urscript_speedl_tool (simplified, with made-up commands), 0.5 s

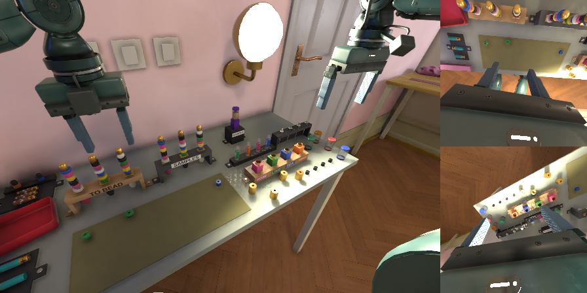R 303 178 436, 0 100 0, -96 0 -30, 110. L -214 202 293, 0 100 0, 93 0 37, 60. Base. Camera 1209, 0 59 81, 100 0 0

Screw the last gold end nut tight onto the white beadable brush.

halt
